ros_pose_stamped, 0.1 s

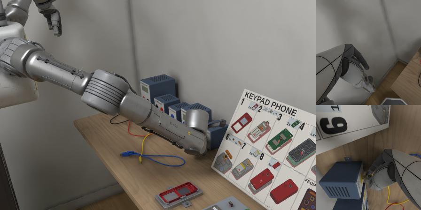R 642 -441 48, 59 77 -24, -22 -13 -97, 0, tips 19 51 130, 16 67 136, 7 49 68, -11 47 60. L 286 128 432, 5 -7 -100, -35 -93 4, 10, tips 17 -32 122, 18 -69 123, 7 -47 80, -11 -43 71. Base. Camera 5 -1395 670, 40 83 -38, 88 -46 -8
right_pose: {position: {x: 0.6420, y: -0.4408, z: 0.0476}, orientation: {x: -0.732, y: 0.287, z: -0.172, w: 0.593}}
right_gripper: {position: 0.0000}
right_thumb: {thumb_x: 0.0190, thumb_y: 0.0511, thumb_z: 0.1298}
right_index: {index_x: 0.0165, index_y: 0.0666, index_z: 0.1360}
right_middle: {middle_x: 0.0072, middle_y: 0.0489, middle_z: 0.0676}
right_ring: {ring_x: -0.0107, ring_y: 0.0468, ring_z: 0.0604}
left_pose: {position: {x: 0.2864, y: 0.1284, z: 0.4320}, orientation: {x: 0.983, y: -0.179, z: 0.032, w: 0.028}}
left_gripper: {position: 0.0100}
left_thumb: {thumb_x: 0.0166, thumb_y: -0.0320, thumb_z: 0.1225}
left_index: {index_x: 0.0181, index_y: -0.0691, index_z: 0.1234}
left_middle: {middle_x: 0.0071, middle_y: -0.0474, middle_z: 0.0802}
left_ring: {ring_x: -0.0110, ring_y: -0.0435, ring_z: 0.0710}
base: {forward: 0.0000, left: 0.0000, turn_left: 0.000}

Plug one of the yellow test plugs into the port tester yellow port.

right_pose: {position: {x: 0.6468, y: -0.4402, z: 0.0463}, orientation: {x: -0.733, y: 0.288, z: -0.174, w: 0.591}}
right_thumb: {thumb_x: 0.0244, thumb_y: 0.0850, thumb_z: 0.1072}
right_index: {index_x: 0.0277, index_y: 0.0185, index_z: 0.1067}
right_middle: {middle_x: 0.0071, middle_y: 0.0490, middle_z: 0.0669}
right_ring: {ring_x: -0.0107, ring_y: 0.0468, ring_z: 0.0605}
left_pose: {position: {x: 0.2875, y: 0.1282, z: 0.4318}, orientation: {x: 0.983, y: -0.179, z: 0.032, w: 0.028}}
left_gripper: {position: 0.0099}
left_thumb: {thumb_x: 0.0167, thumb_y: -0.0315, thumb_z: 0.1225}
left_index: {index_x: 0.0181, index_y: -0.0689, index_z: 0.1233}
left_middle: {middle_x: 0.0070, middle_y: -0.0475, middle_z: 0.0803}
left_ring: {ring_x: -0.0110, ring_y: -0.0435, ring_z: 0.0711}
base: {forward: 0.0001, left: 0.0000, turn_left: 0.000}
